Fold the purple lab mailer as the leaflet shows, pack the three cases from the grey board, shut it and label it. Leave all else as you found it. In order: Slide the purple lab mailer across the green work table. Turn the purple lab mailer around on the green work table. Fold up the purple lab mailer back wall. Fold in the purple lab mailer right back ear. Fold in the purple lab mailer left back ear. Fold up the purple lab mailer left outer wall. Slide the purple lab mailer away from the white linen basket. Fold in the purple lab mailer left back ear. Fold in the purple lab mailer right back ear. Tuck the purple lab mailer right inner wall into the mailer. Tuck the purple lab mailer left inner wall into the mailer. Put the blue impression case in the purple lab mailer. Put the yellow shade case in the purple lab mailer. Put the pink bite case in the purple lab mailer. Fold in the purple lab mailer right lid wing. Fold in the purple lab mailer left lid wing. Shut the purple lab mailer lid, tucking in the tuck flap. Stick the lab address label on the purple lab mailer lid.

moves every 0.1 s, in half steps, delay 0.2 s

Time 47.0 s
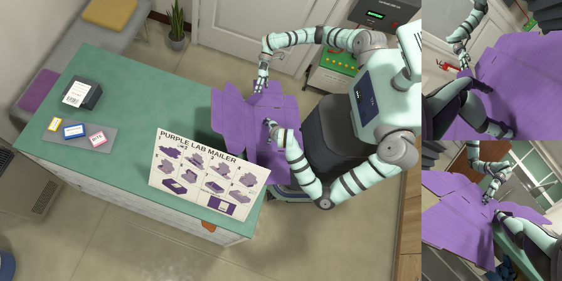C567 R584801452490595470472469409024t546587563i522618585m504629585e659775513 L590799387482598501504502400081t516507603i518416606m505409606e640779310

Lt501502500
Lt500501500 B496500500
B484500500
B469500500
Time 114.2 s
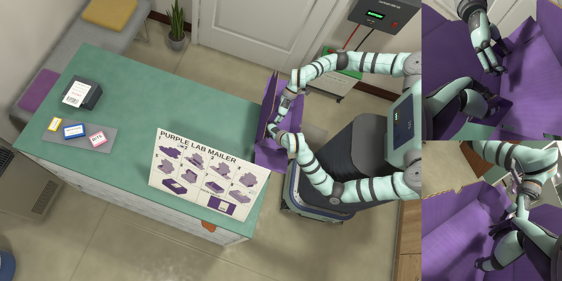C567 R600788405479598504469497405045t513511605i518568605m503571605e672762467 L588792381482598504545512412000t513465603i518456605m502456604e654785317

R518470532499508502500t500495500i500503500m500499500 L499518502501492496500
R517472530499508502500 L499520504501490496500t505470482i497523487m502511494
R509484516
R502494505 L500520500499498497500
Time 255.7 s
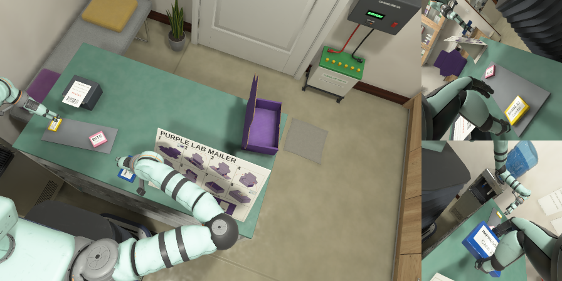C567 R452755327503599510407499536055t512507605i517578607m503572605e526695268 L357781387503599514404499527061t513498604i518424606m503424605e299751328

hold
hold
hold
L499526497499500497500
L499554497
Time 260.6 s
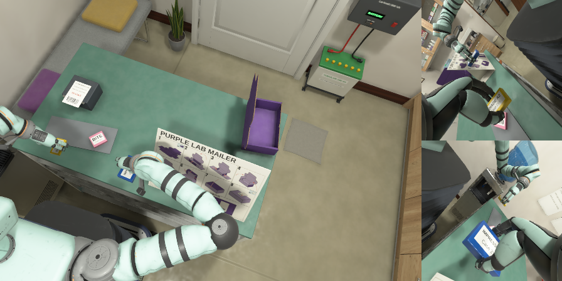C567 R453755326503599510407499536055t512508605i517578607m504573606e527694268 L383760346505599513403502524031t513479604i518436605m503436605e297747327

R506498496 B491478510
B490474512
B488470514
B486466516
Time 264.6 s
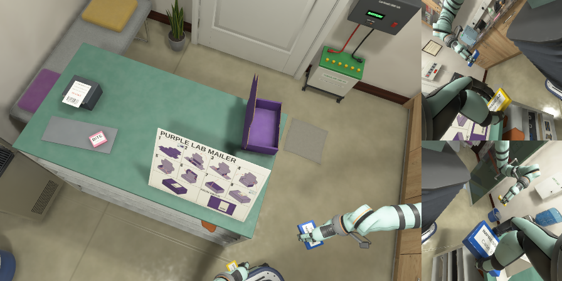C567 R612755274495599510406499465055t512508605i517578607m504573606e706695280 L547760243494599513411501454031t513479604i518436606m504435605e495747171

B497491505
B498495503
B499497501
B501496502
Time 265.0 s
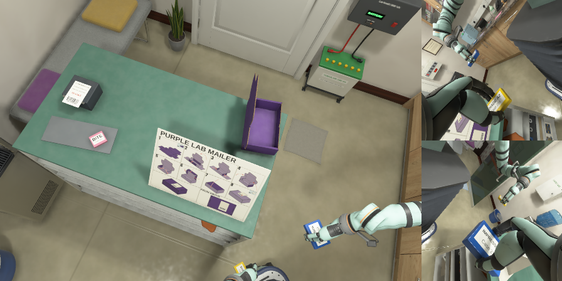C567 R616755274495599510407499463055t512508605i517578607m504573606e710695282 L551760242494599513412501452031t513479604i518436606m504435605e500747169

B503491506
B504485510
B505480513
B506476516
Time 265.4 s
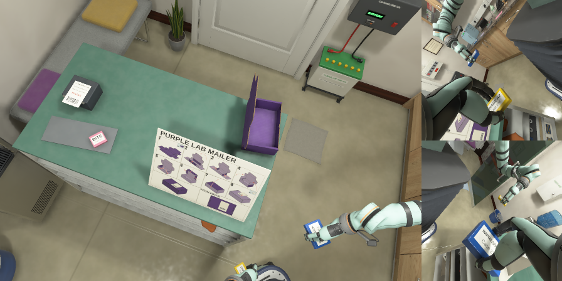C567 R617755276495599510408500462055t512508605i517578607m504573606e711695286 L552760242495599513413502451031t513479604i518436606m504435605e504747170

B508471519
B509466521
B510462524
B511458527
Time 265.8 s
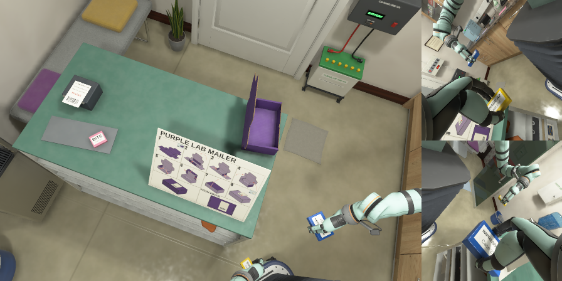C567 R622755285495599509410499456055t512508605i517578607m504573606e715695300 L559760247494599513416501446031t513479604i518436606m504435605e515747172

B513453530
B514450532
B515447534
B516444537
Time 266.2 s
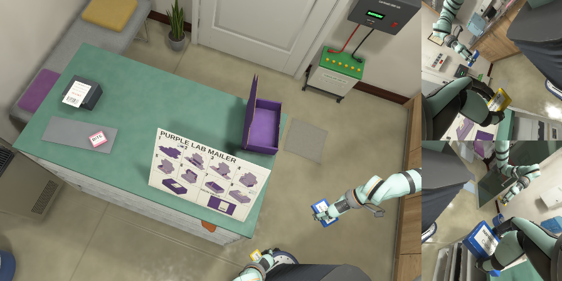C567 R627755296494599509414499449055t512508605i517578607m504573606e719695322 L568760254493599512421501439031t513479604i518436606m504435605e531747177

B516441539
B517438540
B518436541
B519434542
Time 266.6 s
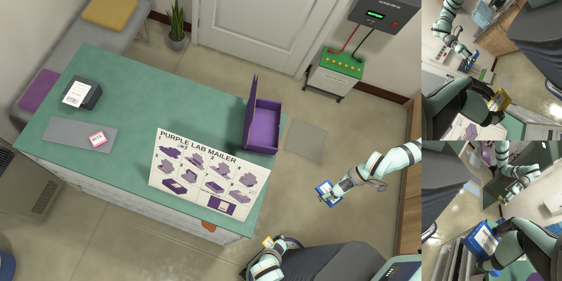C567 R633755315493599508420499440055t512508605i517578607m504573606e722695351 L579760266491599511428501430031t513479604i518436606m504435605e553747184

B519433543
B519432544
B520431545
B520430545
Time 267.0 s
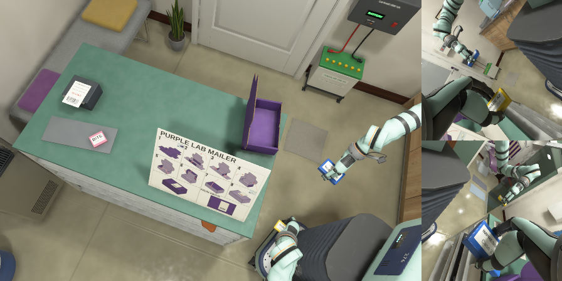C567 R638755339492599507430499428055t512508605i517578607m504573606e720695385 L592760283490599509439501420031t513479604i518436606m504435605e576747197

B520431545
B520431545
Lt503485496 B520432544
B519433543
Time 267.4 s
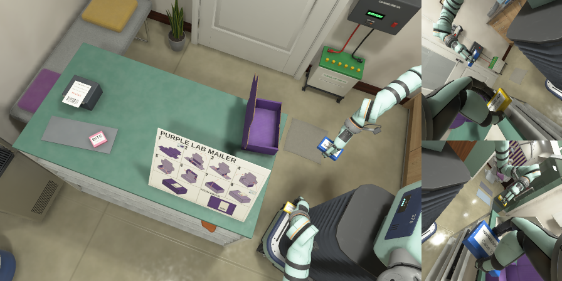C567 R639755363491599506441499419055t512508605i517578607m504573606e714695419 L602760301488599508451501413031t513479604i518436606m504435605e597747212

B518434542
B518436541
B518438540
B517440539
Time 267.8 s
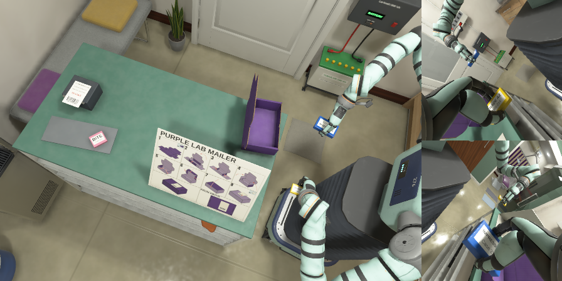C567 R638755382490599504451499413055t512508605i517578607m504573606e704695451 L608760316487599506462501408031t515479604i518436606m504436605e616747230

L499498497 B516443537
B515447534
Lt500485496 B514450532
B513453530
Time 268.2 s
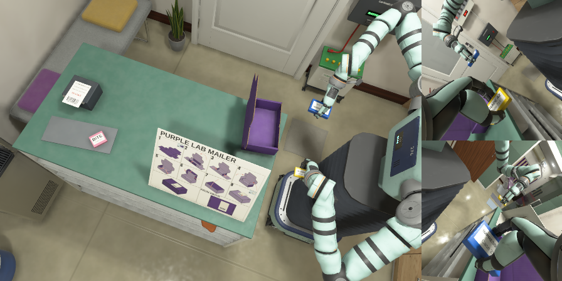C567 R634755402490599503462499408055t512508605i517578607m504573606e692695477 L612760333487599505473501404031t515479604i518436606m504436605e629747247

B512457528
B510461525
B509466522
B508470519
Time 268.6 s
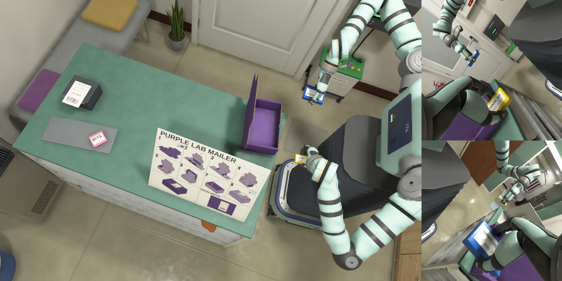C567 R629755418489599502471499404055t512508605i517578607m504573606e681695495 L614760347486599503483501401031t514479604i518436606m504436605e639746261

B506475516
B505480513
B504485510
B503489507
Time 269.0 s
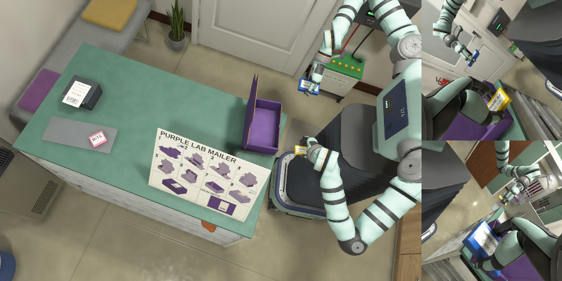C567 R626755425489599501476499403055t512508605i517578607m504573606e673694506 L614760353486599503488501401031t514479604i518436606m504436605e644746270

B502494504
hold
hold
hold
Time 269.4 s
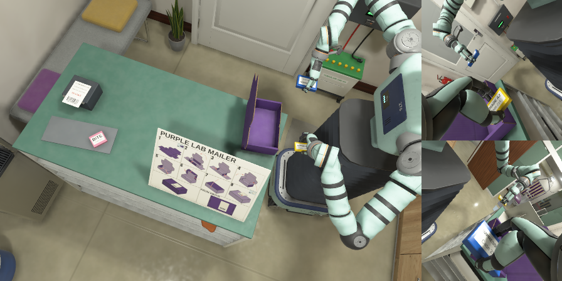C567 R624755428489599501477499403055t512508605i517578607m504573606e671694509 L614760356486599502489501401031t514479604i518436606m504436605e645746272

hold
hold
Lt499485496
hold
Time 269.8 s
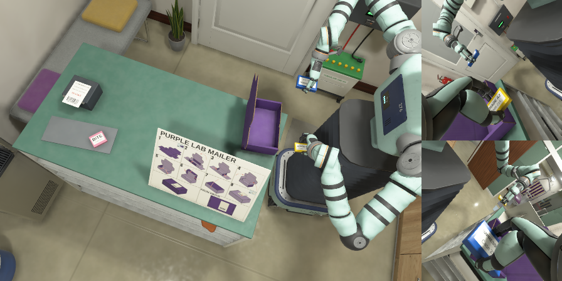C567 R624755427489599502477499403055t512508605i517578607m504573606e671695508 L614760355486599503489501401031t514479604i518436606m504436605e645746272

hold
hold
hold
Ri501500500m499490499
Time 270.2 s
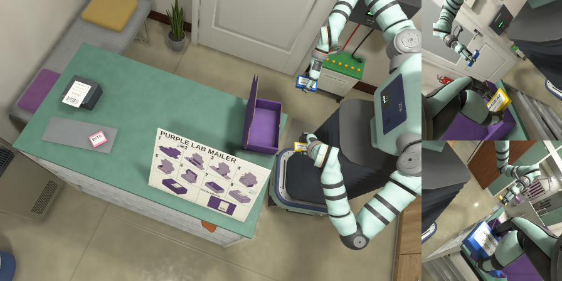C567 R624755427489599502477499403055t512508605i517578607m504573606e671695508 L614760355486599503489501401031t513479604i518436606m504435605e645746272

hold
hold
hold
R472510471 Lt502485496i500510498m499506498
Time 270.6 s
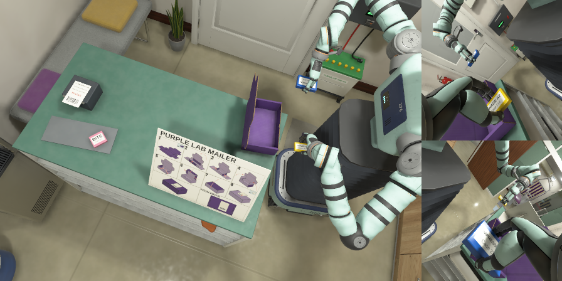C567 R624755427489599502477499403055t512508605i518579607m503573606e671695508 L614760355486599503489501401031t513479604i518436606m504435605e645746272

R443522441500498500500
R432524429500496500500
R430524428
R433524431501498503500
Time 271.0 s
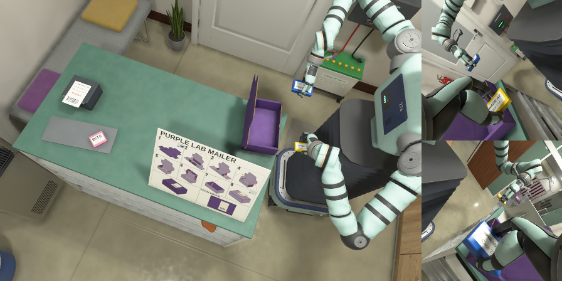C567 R616759419490599501479499402055t513508605i518579607m503573606e657700501 L614760355486599503489501401031t513479604i518436605m503436605e645746272

R437524433501498503500
R436524430499496502500
R433524431
R433526431501498503500
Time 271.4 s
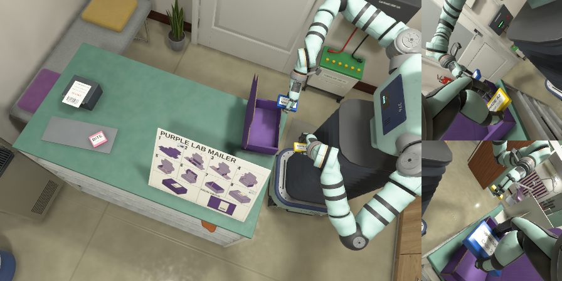C567 R601765403490600502481500402055t513508605i518579607m503573606e641707485 L614760355486599503489501401031t513479604i518436605m503436605e645746272

R435528432501498503500
R443542441499498502500
R454560451
R470576470e488554440
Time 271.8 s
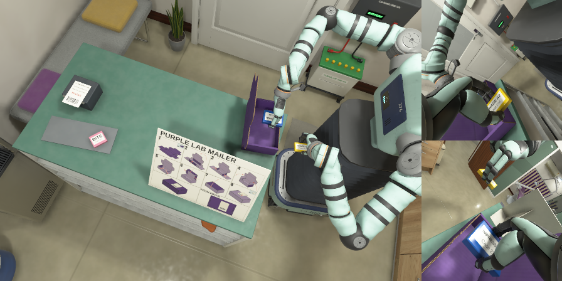C567 R585774386491600502484501401055t513508605i518579607m503573606e632715467 L614760355486599503489501401031t513479604i518436605m503436605e645746272

R486584484
R495576496
R500564500
R502544501
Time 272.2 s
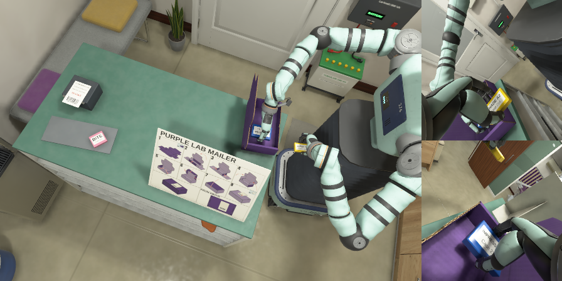C567 R580790381491600502484500401055t513508605i518579607m503573606e631727457 L614760355486599503489501401031t513479604i518436605m503436605e645746272

R503526503
R504512501
R504502501
hold
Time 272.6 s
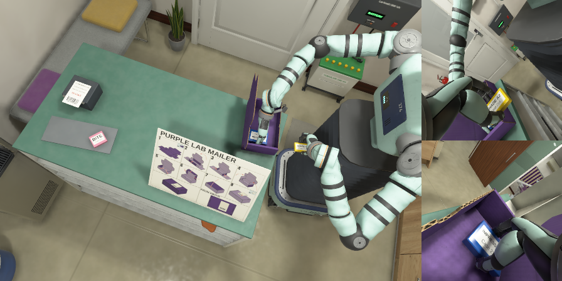C567 R580799381490599502483500401055t513508605i518579607m503573606e632732455 L614760355486599503489501401031t513479604i518436605m503436605e645746272

hold
R501498503500498500500t499511499i500499500m501492499
R503496503t500504500i500499500m500497500
R503484503t500499500i500501500m500501500
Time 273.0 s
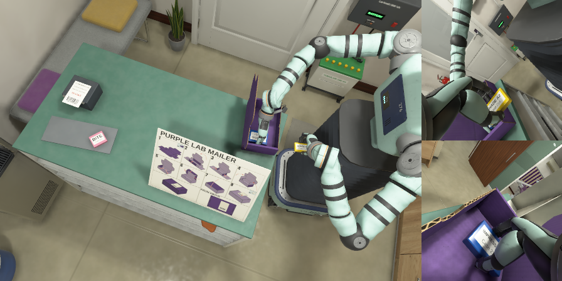C567 R580799381490599502484500401055t513508605i518579607m503573606e632732455 L614760355486599503489501401031t513479604i518436605m503436605e645746272

R503468503
R503446503m500502500
R505428504t500501500i500502500
R511412510t500499500m500501500e492440527
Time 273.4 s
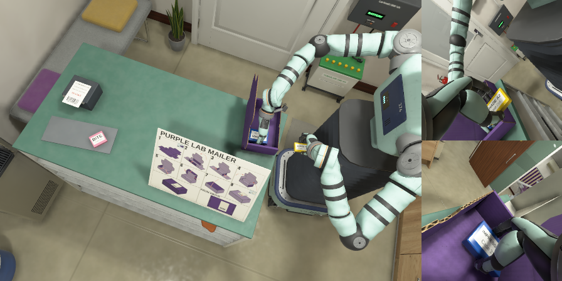C567 R580795382490599502484500401058t513506605i518579607m503575606e632728458 L614760355486599503489501401031t513479604i518436605m503436605e645746272

R522408523500502500500t500495500i500503499m500504500
R541422540t500494500i500504499
R555440558499504497500
R566456571t500497500
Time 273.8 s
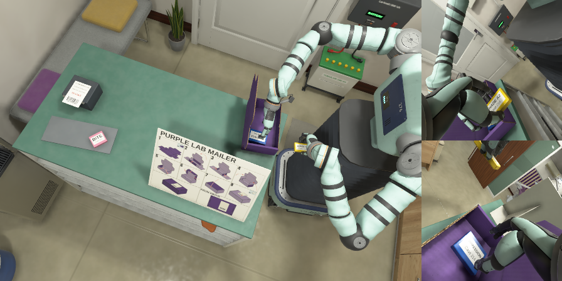C567 R585775387489599502483500401063t513503605i517580607m503578606e632715468 L614760355486599503489501401031t513479604i518436605m503436605e645746272

R572470577499504496500i500501499 L502498507
R574476578499506496500i500500499m501500499 L494502521
R574476578499506496500i500497499 L485508541
R574474578499504496500 L476516568500502500500
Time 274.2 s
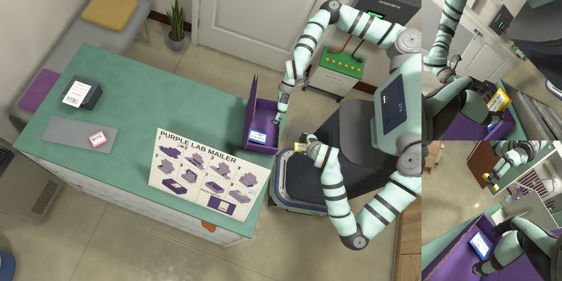C567 R597768401490599501480499402067t513500605i518582607m503579606e642707487 L614760356486599503489501401031t513479604i518436605m503436605e643747274

R575476576499504496500e576466566 L468522588499504502500e450526584
R573476575499504496500 L465522596499504502500e455526594
R572474577499504496500 L467522597e462522595
R575474576501504496500 L467522597499502502500e470516595
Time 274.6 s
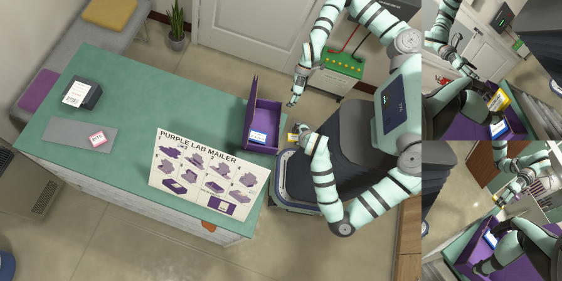C567 R613763418491600501476499403066t513500605i517579606m504579605e660700503 L607765372487599502487501401031t513479604i518436605m503436605e633752291

R571478568501504498500 L468526595
R545486542 L469536587501502503500
R515494512 L473554575
L479572552501502503500
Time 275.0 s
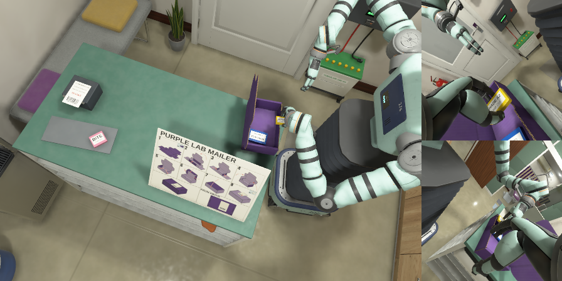C567 R628758434491600501473499404066t513500605i518579605m504579605e679694511 L599772393487599501486499401031t513479604i518436605m503436605e627754311

L485586531
R501498496501500498500 L495582513
L504572501e532534512
L503550497e525526507
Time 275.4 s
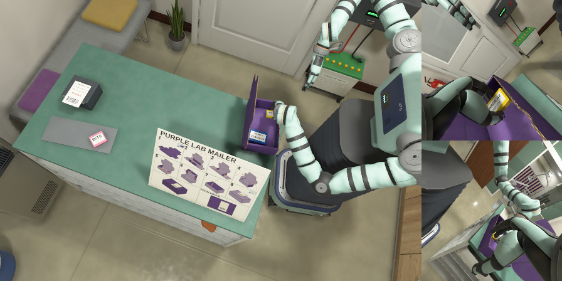C567 R628758435493600501473499404066t513500605i518579605m504579605e679694511 L594789404487599501484499401031t513479604i518436605m503436605e631760320

L503530499
L501514496
hold
R501498498
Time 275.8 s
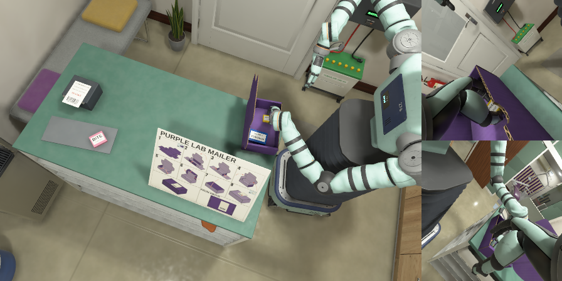C567 R628757435493600501473499404066t513500605i518579605m504579605e679694511 L594799404486599502484500401031t513479604i518436605m503436605e635764321

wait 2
Lt500485496i499510498m501505499
hold
R499496496
hold
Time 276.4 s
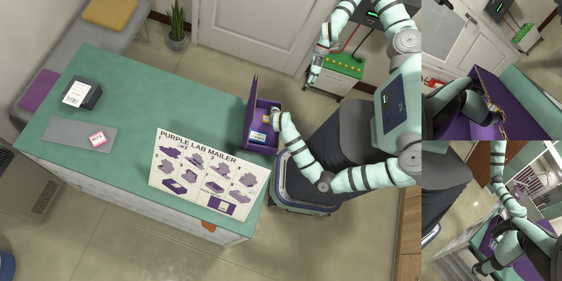C567 R628758435493600501473499404066t513500605i518579605m504579605e679694511 L594799404486599502484500401031t513479604i518436605m503436605e635764321

hold
hold
L500498500
Lt500489497i500508499m500504499
L500498500t500496499i500502500m500501500
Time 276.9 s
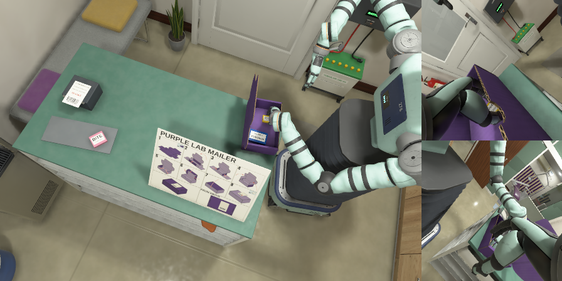C567 R628757434493600501473499404066t513500605i518579605m504579605e679694511 L594799404486599502484500401031t513479604i517436605m504436605e635764321

Lt500501500i500499500m500499500
Lt500501500i500498500m500498500
Lt500501500i500497500m500498500
Lt500502500i500497500m500497500
Lt500504500i500495500m500496500
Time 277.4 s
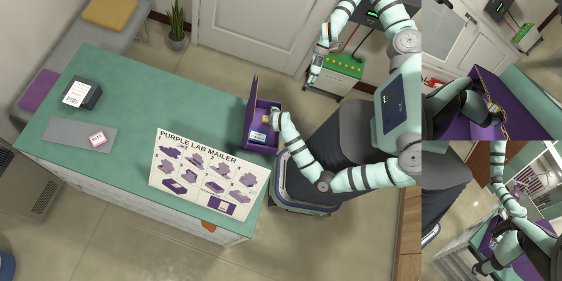C567 R628757434493600501473499404066t513500605i518579605m504579605e679694511 L594799404486599502484500401035t512482604i518434605m504434605e635764321

L501498498i500494500m500498500
Li500494500m500501500
hold
L503494499t500503500i500496500m500501500
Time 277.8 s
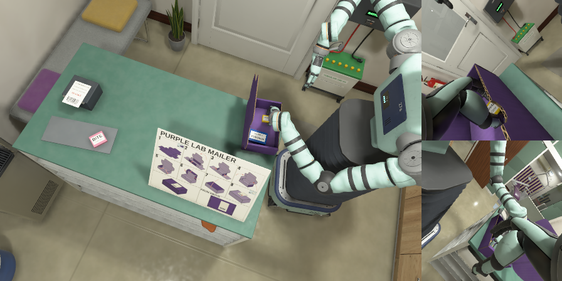C567 R628757434493600501473499404066t513500605i518579605m504579605e679694511 L594799404486599502484500401042t512485604i517429605m504432605e635764321

L503472499t500504500m500499500
L501446498t500505500i500499500m500498500
L501430496t500505500i500502500m500497500
L503418492501498498500m500497500
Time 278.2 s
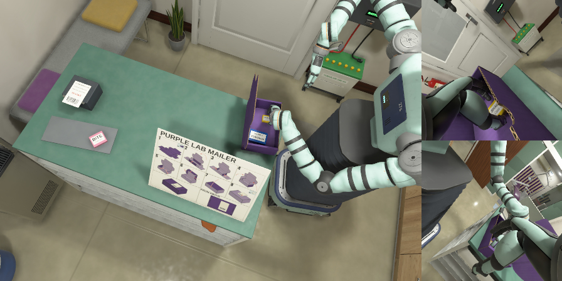C567 R628757434493600501473499404066t513500605i518579605m504579605e679694511 L594793404486599502484500401047t512489604i518426605m504432605e633762321

L510416478503494499500t500505500i500499500m500495500
L517420459503488499500t501503500i500499500m500498500
L524436439503480499500t501506500i500495500m500494500e501492443
L530456430503478499500t500502500i500499500m500498500e515504435
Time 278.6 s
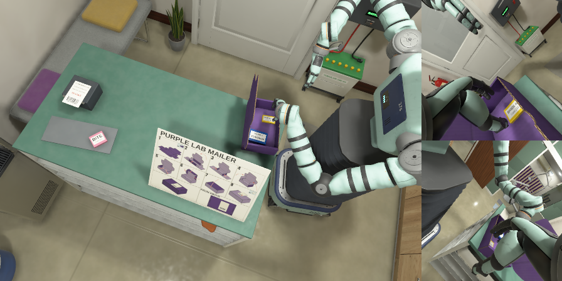C567 R628758435493600501473499404066t513500605i518579605m504579605e679694511 L596776400486599502489501401054t512493604i518427605m504427605e628756314

L521478452503486499500t500504500i500497500m500496500
Li500498500
L501498498
hold
